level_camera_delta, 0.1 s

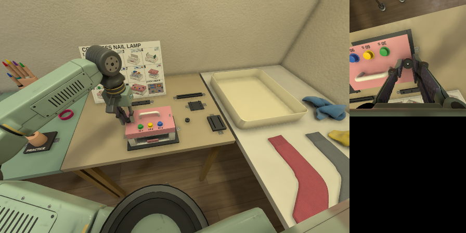R -194 423 363, 0 100 0, -100 0 3, 23. Base. Camera 546, 0 75 66, 100 0 0

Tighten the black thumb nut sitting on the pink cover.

R500500501500514500515 B500500500
